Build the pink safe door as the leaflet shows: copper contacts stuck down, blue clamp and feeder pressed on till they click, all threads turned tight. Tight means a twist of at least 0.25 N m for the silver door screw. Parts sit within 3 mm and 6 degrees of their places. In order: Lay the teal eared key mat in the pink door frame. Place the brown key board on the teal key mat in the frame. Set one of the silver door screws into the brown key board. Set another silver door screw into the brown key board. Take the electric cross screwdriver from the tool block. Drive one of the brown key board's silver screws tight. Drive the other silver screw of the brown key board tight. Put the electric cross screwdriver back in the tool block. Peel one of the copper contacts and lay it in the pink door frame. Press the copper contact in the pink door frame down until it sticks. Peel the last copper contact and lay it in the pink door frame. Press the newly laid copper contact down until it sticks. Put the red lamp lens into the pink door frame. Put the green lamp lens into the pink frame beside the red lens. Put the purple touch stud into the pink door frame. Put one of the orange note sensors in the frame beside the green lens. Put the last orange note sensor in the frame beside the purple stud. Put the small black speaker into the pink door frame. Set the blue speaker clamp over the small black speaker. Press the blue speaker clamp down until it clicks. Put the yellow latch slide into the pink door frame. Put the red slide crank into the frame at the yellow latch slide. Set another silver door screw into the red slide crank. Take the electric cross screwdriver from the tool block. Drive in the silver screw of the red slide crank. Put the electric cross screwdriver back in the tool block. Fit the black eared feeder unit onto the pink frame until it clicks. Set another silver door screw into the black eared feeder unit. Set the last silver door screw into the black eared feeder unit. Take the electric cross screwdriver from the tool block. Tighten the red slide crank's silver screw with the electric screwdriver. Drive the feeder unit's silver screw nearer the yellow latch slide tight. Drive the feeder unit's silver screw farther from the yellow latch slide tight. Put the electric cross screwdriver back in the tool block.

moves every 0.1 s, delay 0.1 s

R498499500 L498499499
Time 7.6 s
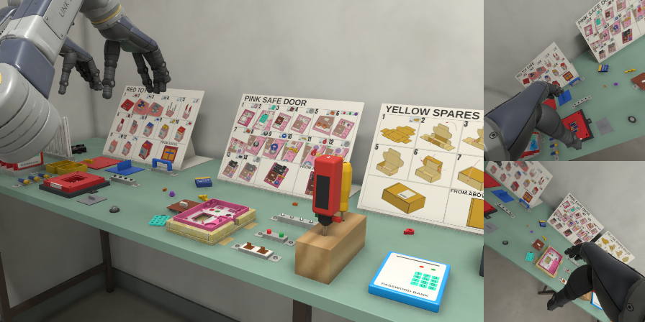C516 R447526453500600500552501586096t515488623i521606624m504606625r487607622l472604602e430524371 L393533536500600500448500414096t515512623i521394624m504394625r487393622l472396602e344536472

hold
Ri501500500r500489501l500498501
Ri502500500m501500500r500458494l502476507
Ri502500500m502500500r502437467l506446496
R499499499m502500500r503450448l507440468
Rl505463455
Rl501490465
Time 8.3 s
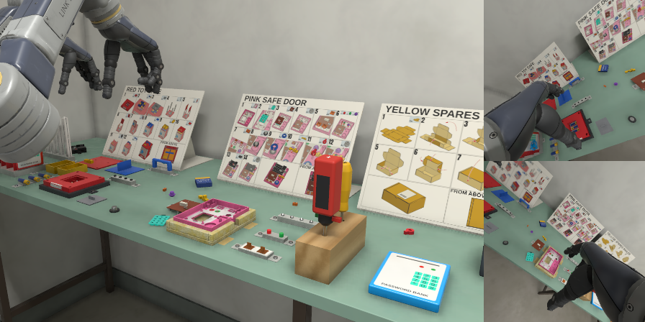C516 R448526453500600500552501586096t515488623i523605624m506606625r490540580l478541586e430524371 L393533536500600500448500414096t515512623i521394624m504394625r487393622l472396602e344536472

Rl500500486
Rt500501500i500498501m500499500r500501495l500501494
R500506504500499500500t500509501i500488501m500491500
R502518510500497500500t500511501i500486501m500488500
R505530517500495500500t500514501i501489500m500488500 L499500500
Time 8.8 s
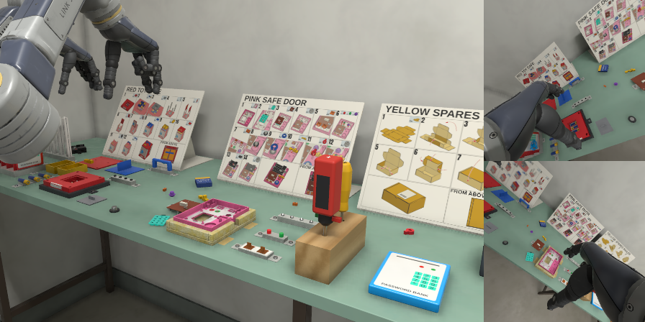C516 R448530455499600500550501587085t515496624i523594626m506598625r490540566l479539560e430527372 L393533536500600500448500414096t515512623i521394624m504394625r487393622l472396602e344536472

R508539522500493499500t500506501i501502500m500499500
R508543524501492499500t500514501i500495500m500493500r500500498l500500499e501525511
R508544524501493499500t500504500i500496500m500496500r500501500l501500500e500524511
R508544524501493499500t500501499i500497499m500495500r500500501e499526513
R508544525501492500500t500504500i500497500m500495500r500500501e499525515
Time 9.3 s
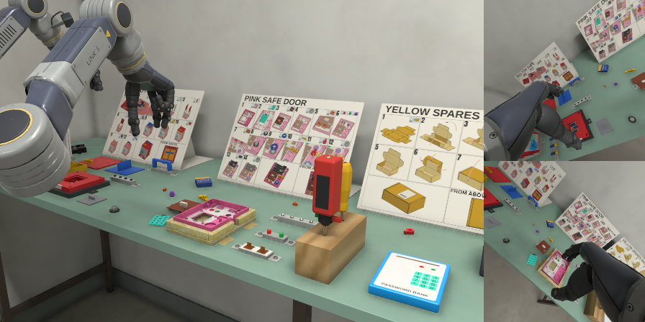C516 R453551467500600500539500592066t515508625i524588626m506590625r490540566l479539559e431541378 L393533536500600500448500414096t515512623i521394624m504394625r487393622l472396602e344536472

R509544525501492500500t501523498i499489500m500487499r500500497l500500498e498524515
R509544525500493499500t500498500i500499500m500499500r500500499l499500500e498522517
R509544525500493499500i500503500m500504500e498519519
R509544525501492499500r500500502l500500501e497519519
R509544524501492499500e497517520
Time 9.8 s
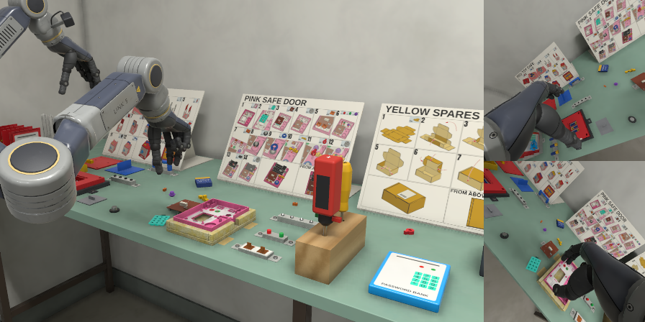C516 R459578482500600500523500597065t515507625i524587626m506587625r490540566l478539559e430552388 L393533536500600500448500414096t515512623i521394624m504394625r487393622l472396602e344536472

R509544524501493499500e497515522
R507535520501494499500
R504522513501496500500
R501509506
R499502502
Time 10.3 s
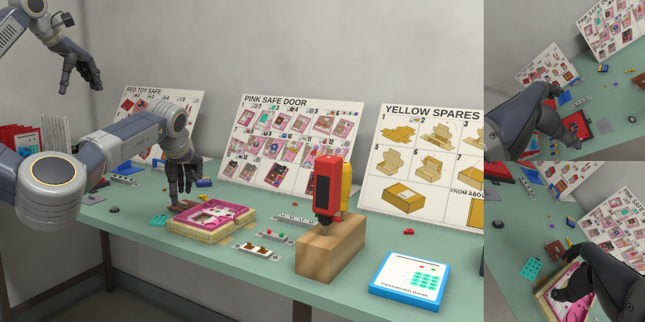C516 R463594491500600501514499599067t515506625i523587626m506588625r490540566l479539559e429557396 L393533536500600500448500414096t515512623i521394624m504394625r487393622l472396602e344536472

R499499499500500499500
hold
hold
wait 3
R498498500
R497497500
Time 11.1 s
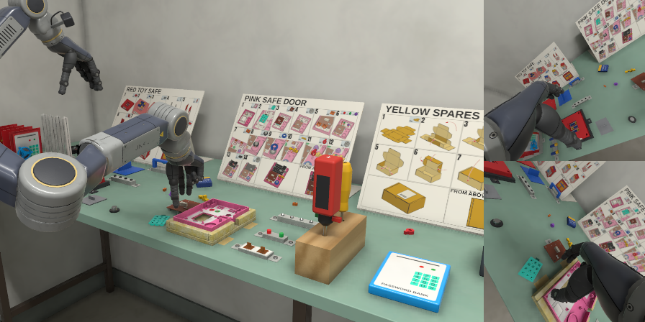C516 R463594491500600501514499599067t515506625i523587626m506588625r490540566l479539559e429557396 L393533536500600500448500414096t515512623i521394624m504394625r487393622l472396602e344536472

hold
hold
R497500500
R487505501
R475511502
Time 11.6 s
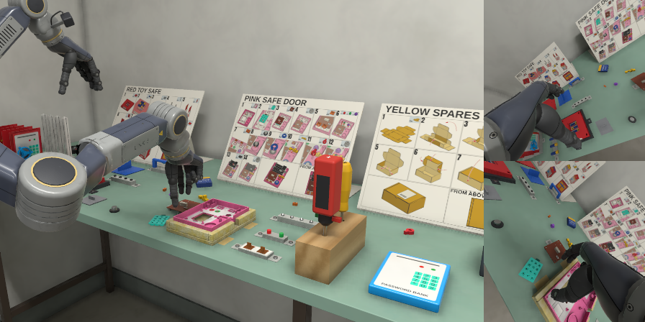C516 R461595492500600501514499599067t515506625i523587626m506588625r490540566l479539559e428558396 L393533536500600500448500414096t515512623i521394624m504394625r487393622l472396602e344536472

R468516504
R467519504e492514496
R478518503e493511497
R491515501e495508500
R498510500e497504501
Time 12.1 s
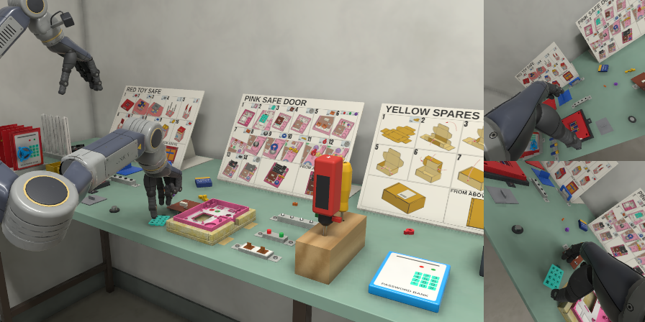C516 R449603494501600501514499599067t515506625i523587626m506588625r490540566l479539559e424565394 L393533536500600500448500414096t515512623i521394624m504394625r487393622l472396602e344536472

R499506499
hold
hold
hold
R498500500
R498501500
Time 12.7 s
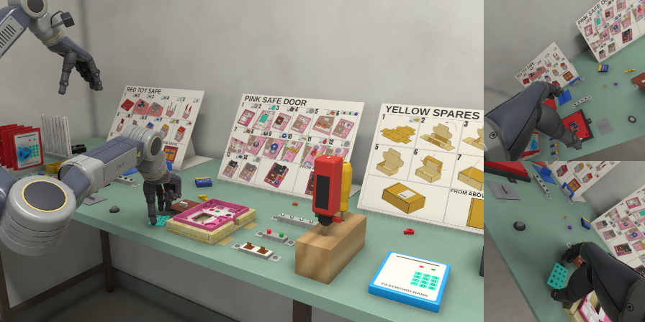C516 R449606493500600501514499599067t515506625i523587626m506588625r490540566l479539559e424566393 L393533536500600500448500414096t515512623i521394624m504394625r487393622l472396602e344536472

R498502500
R499503500
R499504500
R498504500
hold
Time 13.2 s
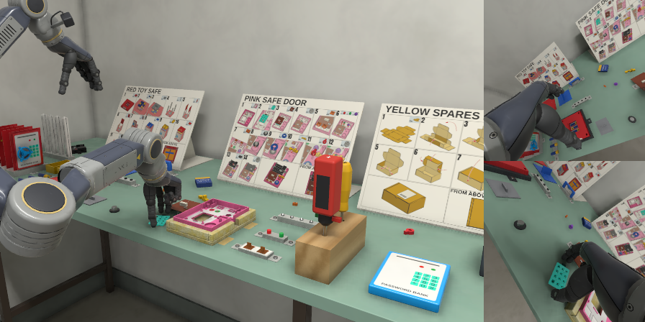C516 R449608494500600501514499599067t515506625i523587626m506588625r490540566l479539559e423567394 L393533536500600500448500414096t515512623i521394624m504394625r487393622l472396602e344536472

R499501500
R499500500501500500500
R499500499
hold
Rt500501500
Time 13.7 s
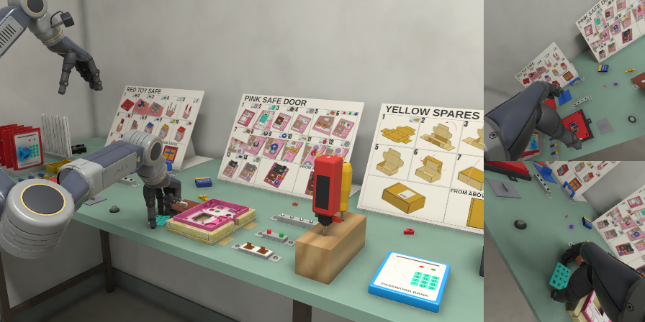C516 R448608494500600502514498599067t515505625i523587626m506588625r490540566l479539559e423567394 L393533536500600500448500414096t515512623i521394624m504394625r487393622l472396602e344536472

hold
hold
R499500500
R500500500
hold
Rt500502499
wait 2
R499499500500500500500t499506500i500497500m500496500
Rt499508501i500496500m500495500
Ri500496500m500495500
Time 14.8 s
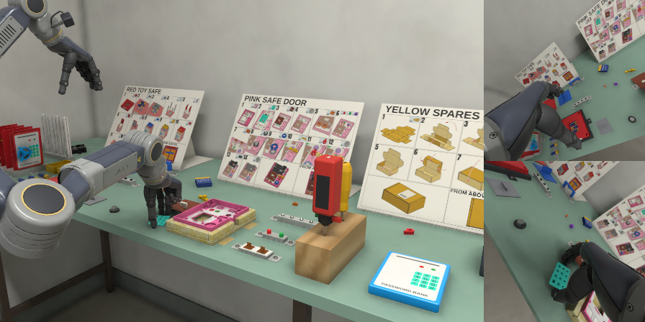C516 R449609494500600501514499599060t515509624i523585626m506585625r490540566l479539559e423567394 L393533536500600500448500414096t515512623i521394624m504394625r487393622l472396602e344536472

Rt500505501i500496500m500495500
Rt500504500i500495500m500495500
Rt500499500m501500500
Ri500495500m500501500
Rt500504500i500499500m500498500r500500499
Rt501509499i500498499m500495499r500500497l500500498
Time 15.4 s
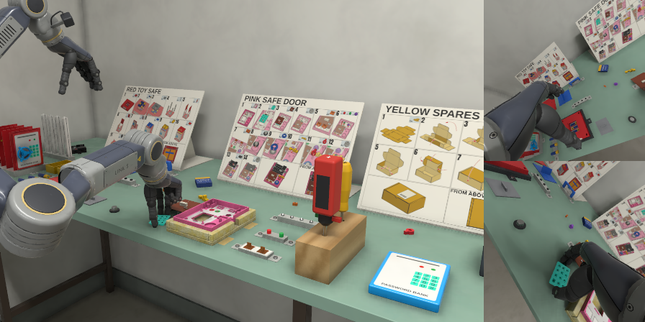C516 R449608494500600501514499599055t515511625i524579626m506582625r490540566l479539559e423567394 L393533536500600500448500414096t515512623i521394624m504394625r487393622l472396602e344536472

Rt501512499i500497499m500494499l501500497
Rt501510499r500500497
Rt501511499i499495500m500493499r500500497l501501497
Rr500500497
Ri499497500r500500497l500500498
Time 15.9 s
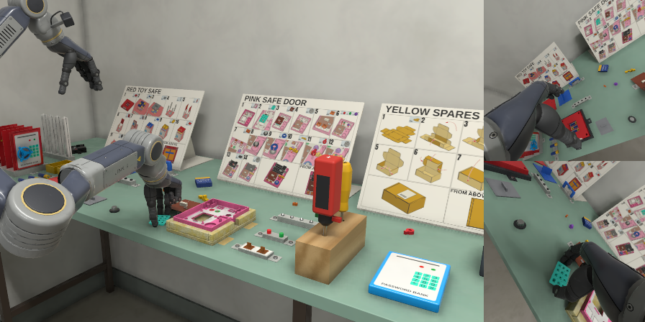C516 R449608494500600502514498599050t515513624i524577625m506580625r490540561l479540555e423567394 L393533536500600500448500414096t515512623i521394624m504394625r487393622l472396602e344536472

Rt500507499i500499500m500495499r500500497l500500498
hold
Rr499501499l500501499
R499500500
R499498500
R499496500
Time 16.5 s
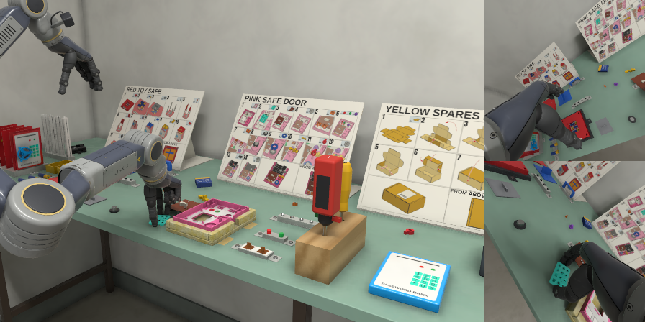C516 R449608494500600502514498599049t515514624i524577625m506580625r490541559l478541553e423567394 L393533536500600500448500414096t515512623i521394624m504394625r487393622l472396602e344536472

R499492500t500509500m500494500r500501500
R498488500i500497500m500495500
R499479500500501500500t500506500i500495500m500495500
R501471499500502500500t501506499i499494499m500495499r500501499l500500499
R508470498500506500500t500502500i500495500m500496500r500499507l500498507e510484501
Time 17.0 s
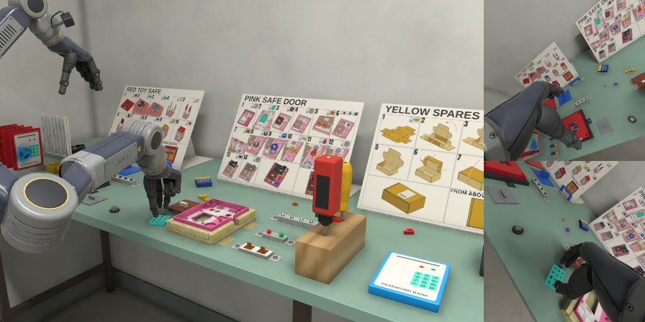C516 R449598494500600501516499599030t516525623i523571625m506571624r490542558l478541553e425564394 L393533536500600500448500414096t515512623i521394624m504394625r487393622l472396602e344536472

R508482498t500501501i500496501m500496501
R503494499500502500500t499501501m500497501
Rt500502500i500495500m500496500r500500502
Rt500504500i500493499m500495500
Rt500504500i500493499m500495500
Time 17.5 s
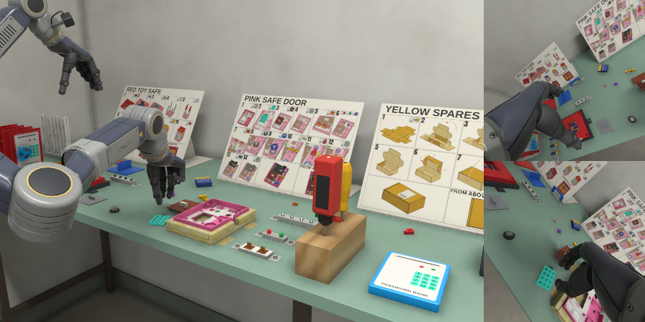C516 R451595494500600501520499598023t515527624i524564625m506566625r490540566l478539560e427561394 L393533536500600500448500414096t515512623i521394624m504394625r487393622l472396602e344536472

Ri500495500m500495500
Rt500504500i500496500m500495500
Rt500493500i500511500m500509500
Rt500484500i500520500m500519500
Rt500476500i500526500m500525500
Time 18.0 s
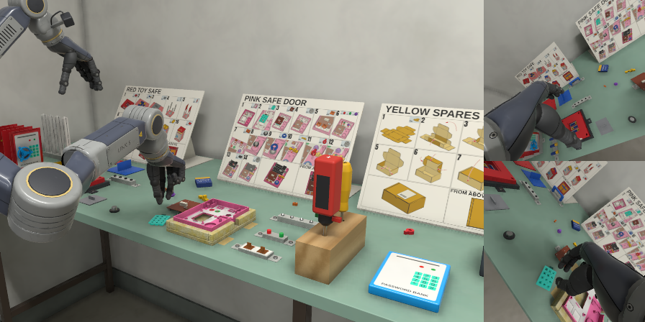C516 R451595494500600501520499598040t515519625i524574626m506575625r490540566l478539560e427561394 L393533536500600500448500414096t515512623i521394624m504394625r487393622l472396602e344536472

Ri500518500
Rm500509500
Rt500497500
hold
hold
R499497500
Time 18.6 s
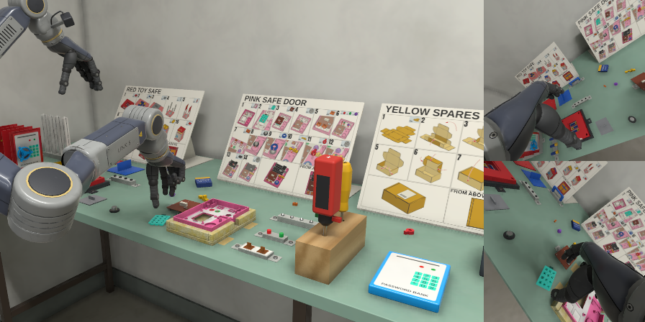C516 R451595494500600501520499598067t515506624i524588625m506588626r490540566l478539560e427561394 L393533536500600500448500414096t515512623i521394624m504394625r487393622l472396602e344536472

R499493500
R499488499
R498484499
R498482500
R498481500
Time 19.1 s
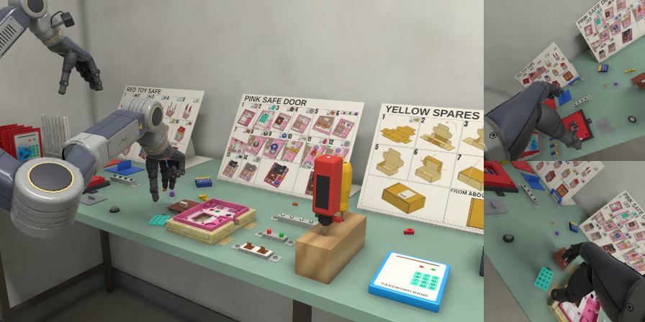C516 R451588494500600501520499598067t515506625i524588625m506588626r490540566l478539560e428558394 L393533536500600500448500414096t515512623i521394624m504394625r487393622l472396602e344536472

R499483500
R499488500
R499493499
hold
hold
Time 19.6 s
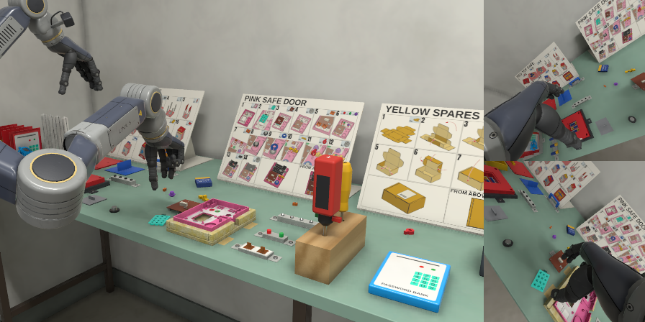C516 R451584493500600501520499598067t515506625i524588625m506588626r490540566l478539560e429556395 L393533536500600500448500414096t515512623i521394624m504394625r487393622l472396602e344536472

hold
R497512501
R495526501500499500500e495511499
R494537501e492516498
R494540501500499499500e490519499
R495533501e491516500
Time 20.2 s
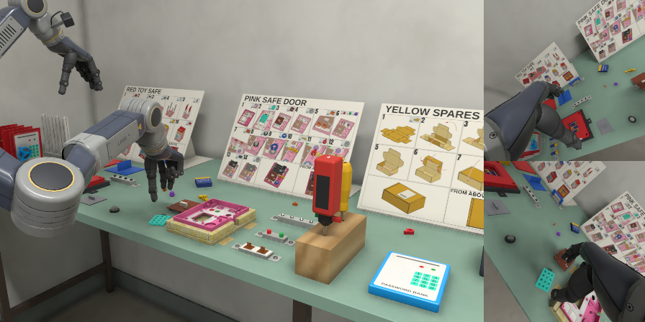C516 R450598494500600501519499598067t515506625i524588625m506588626r490540566l478539560e426562394 L393533536500600500448500414096t515512623i521394624m504394625r487393622l472396602e344536472

R497521500e494510500
R499514499
R499512499
R498508500
R498505500
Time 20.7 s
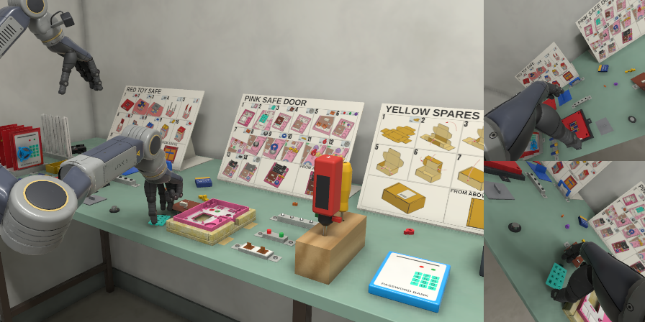C516 R449607494500600501519499598067t515506625i524588625m506588626r490540566l478539560e424566394 L393533536500600500448500414096t515512623i521394624m504394625r487393622l472396602e344536472

R499504500
R499503499
R498502499
hold
R499502500
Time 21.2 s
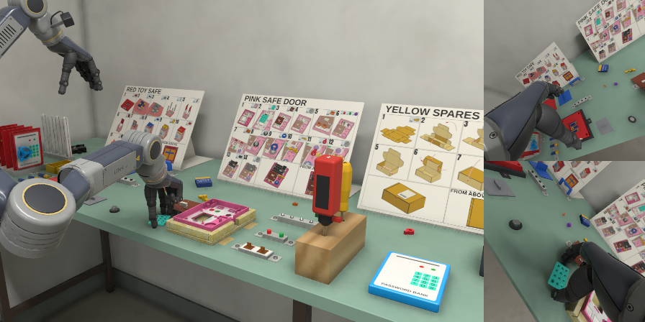C516 R449609494500600501519499598066t515506624i524588625m506588626r490540566l478539560e423567394 L393533536500600500448500414096t515512623i521394624m504394625r487393622l472396602e344536472

hold
hold
hold
Rt500505500i500495500m500495500
hold
Ri500495500m500495500
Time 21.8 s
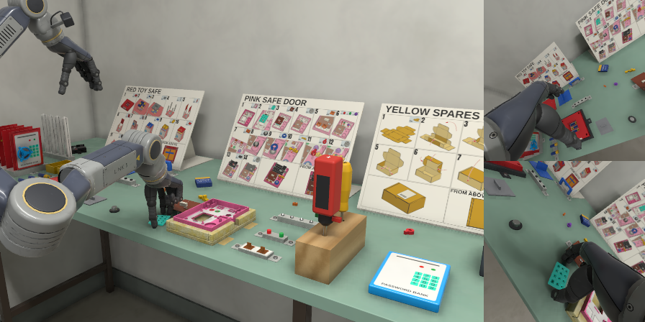C516 R449609494500600501518499598063t515506624i524584625m506585625r490540566l478539560e423567394 L393533536500600500448500414096t515512623i521394624m504394625r487393622l472396602e344536472

Rt500505500i500495500m500495500
Rt500505500i500495500m500495500
Rt500501500i500495500m500495500
Ri500495500m500495500
Ri500495500m500495500
Ri500500499m500495500
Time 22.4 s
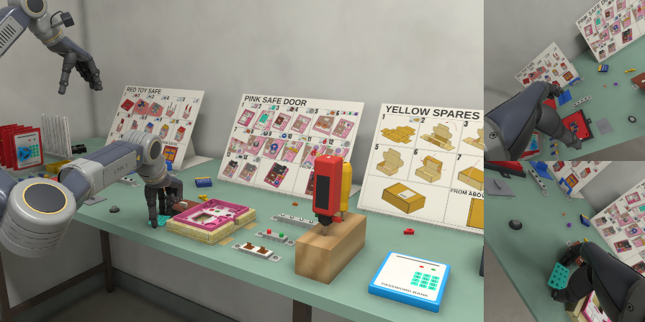C516 R449609494500600501518499598056t515506624i524577625m506578625r490540566l478539560e423567394 L393533536500600500448500414096t515512623i521394624m504394625r487393622l472396602e344536472

Ri500501500m500495500
Rm500495500
Rt500505500i500498500m500499499l501500499
Rt501510500i499495500m500497499r500500498l501501498
Rt501515499i499493499m500496498r500500497l501500497
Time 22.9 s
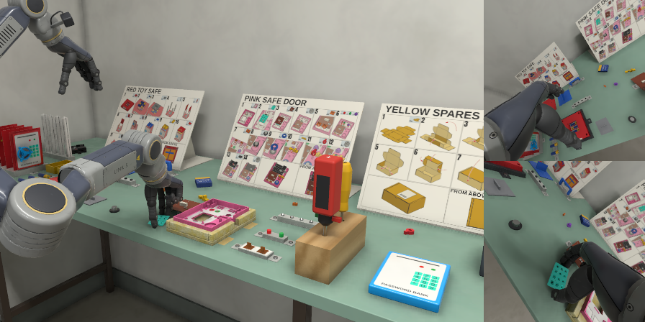C516 R449609494500600501518499598053t515507624i524576625m506573625r490540565l479539559e423567394 L393533536500600500448500414096t515512623i521394624m504394625r487393622l472396602e344536472

Rt501514500m500496499r500500497l501500497
Rt501514499i500492499m500496499r500500497
Rr500500497l501500497
Rr500500497
Ri499492499r500500497l500500498
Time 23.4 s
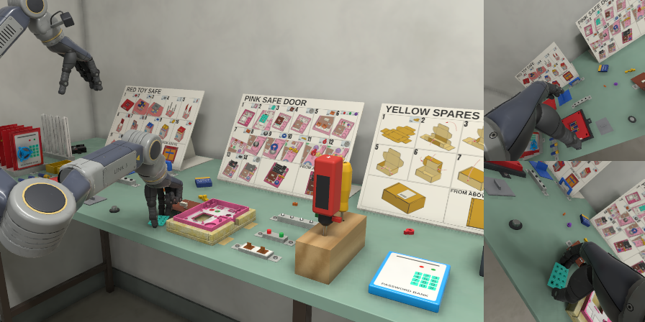C516 R449609494500600501519499598050t515508624i524576625m506571624r490540560l480539555e423567394 L393533536500600500448500414096t515512623i521394624m504394625r487393622l472396602e344536472

Rt501512500i499494499m500497500r500501497l500500498
Rt501511500m500498500
R499500499t501510500i499495499l500501499
Rt501509500r499501499
R499499499m500499500r499502499l500501500
Rt500508500i500495500r500501500l500501500
R499497500
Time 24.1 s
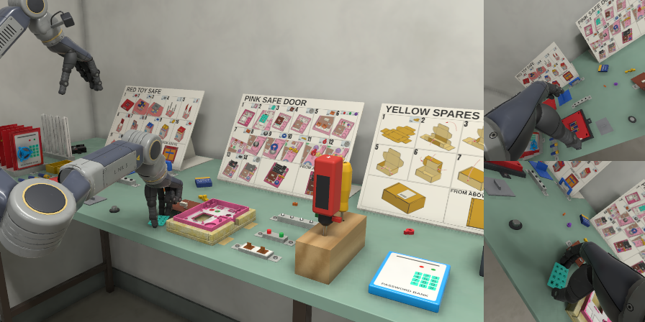C516 R449608494500600501518499598050t515508624i524576625m506572625r490542557l479540552e423567394 L393533536500600500448500414096t515512623i521394624m504394625r487393622l472396602e344536472

R498496500t500507500r500500501l500500501
R498495500
R499494499t501505500r500500501
R499494499t501506500i499495500m500497500
R499495500t501505500m500497500r500500501
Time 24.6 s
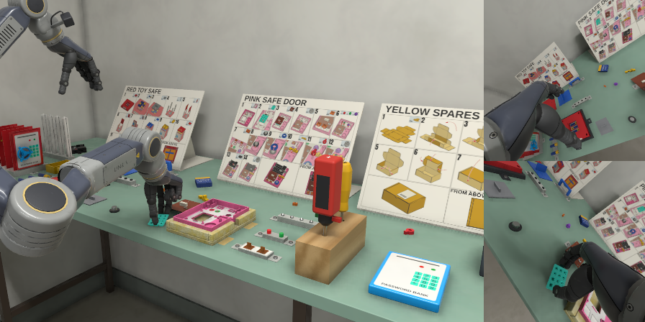C516 R449606494500600501519499598043t515513624i524573626m506570625r490542559l478541553e424566394 L393533536500600500448500414096t515512623i521394624m504394625r487393622l472396602e344536472

Rt501506500i500496500m500497500
Ri500495499m500497500
hold
Rt500505499i500495499m500496499l501500501
Rt500504500
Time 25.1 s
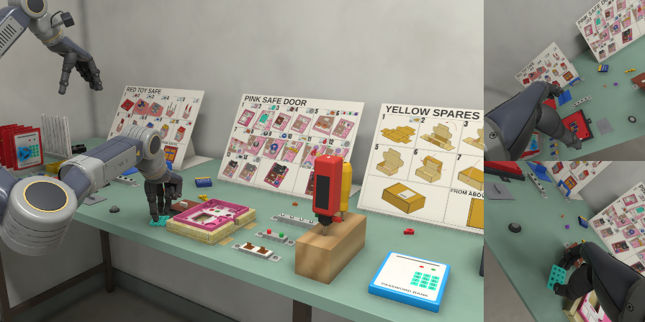C516 R449606494500600501519499598032t515519624i524567625m506565625r490542559l478541554e424566394 L393533536500600500448500414096t515512623i521394624m504394625r487393622l472396602e344536472

Rt500505500i500496500m500496500r500498507l500499506
Rt500504500m500497501
Rt500505500i500497501m500497501l500499504
Rt499505500i500496500m500496500
Ri500495500m500495500
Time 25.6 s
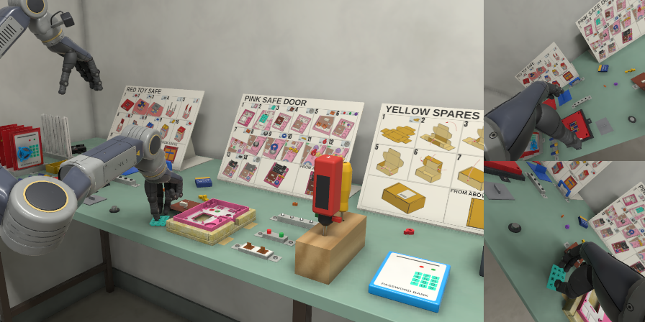C516 R449606494500600501519499598021t516526624i524563626m506561625r490540566l478539559e424566394 L393533536500600500448500414096t515512623i521394624m504394625r487393622l472396602e344536472

Rt500504500i500495500m500495500
Rt500505500i500495500m500495500
Ri500495500m500495500
Rt500504500i500495500m500495500
Rt500504500i500495500
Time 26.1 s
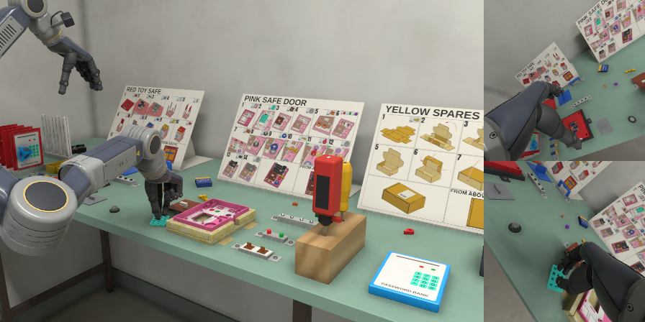C516 R449606494500600501519499598006t515532624i524555626m506553625r490540566l479539560e424566394 L393533536500600500448500414096t515512623i521394624m504394625r487393622l472396602e344536472

Rt500505500
R499497499500498500500t500496500i500512500m500513500
R499492499500494500500t500487500i501519500m500520500
R499487499499492500500t500484500i501520500m500521500
R499486499499491500500i499513500
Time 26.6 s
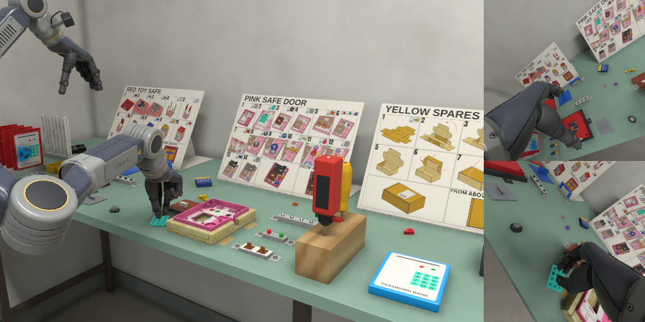C516 R449603494500600501511499599029t515525624i525568626m506569625r490540566l479539560e425564395 L393533536500600500448500414096t515512623i521394624m504394625r487393622l472396602e344536472

R499489500499492500500
R499493500
hold
R499499499500499500500
hold
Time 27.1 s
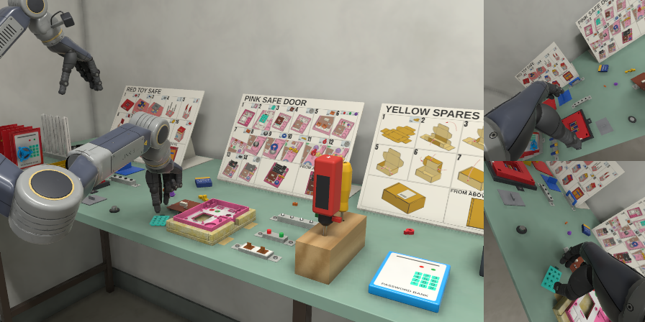C516 R450600494500600500504500600040t515519624i523574626m506574625r490540566l479539560e426562396 L393533536500600500448500414096t515512623i521394624m504394625r487393622l472396602e344536472

R499499500500500500500
Ri500501500
Rt500494501i499507501m499492496
Rt500484501i497518501m499478482
Rt500475500i495524499m499471462
Rt500475498i494522497m500481462
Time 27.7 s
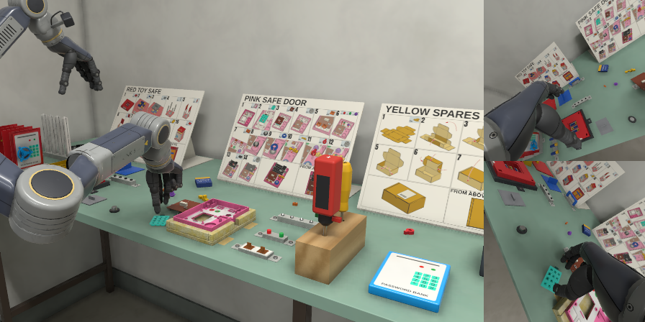C516 R450600494500600500504500600053t515504626i520592627m505551605r490540566l479539560e426562396 L393533536500600500448500414096t515512623i521394624m504394625r487393622l472396602e344536472

Ri495513497m501493471
Rm501499487
Rm501499494
Rm500500497
R498500499t500511501i499494501
